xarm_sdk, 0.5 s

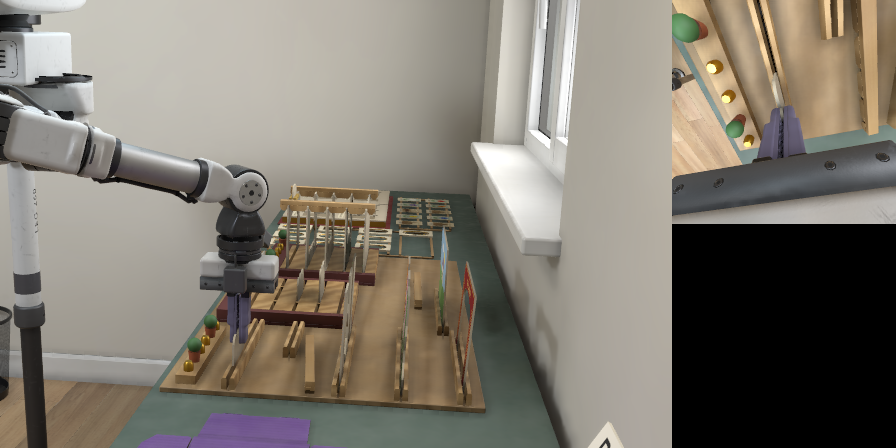R 590 -180 67, 0 -1 -100, 100 -1 0, 2. Base. Camera 816 -1447 526, -6 97 -22, 100 7 3
arm.set_servo_cartesian([590.4, -180.3, 66.7, 180.0, 0.6, 89.7])
arm.set_gripper_position(18)
base.move(0.0, 0.0, 0.0)

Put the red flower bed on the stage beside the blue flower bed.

arm.set_servo_cartesian([596.0, -77.7, 90.4, 180.0, 2.7, 89.6])
arm.set_gripper_position(3)
base.move(-0.1, 0.0, 0.0)
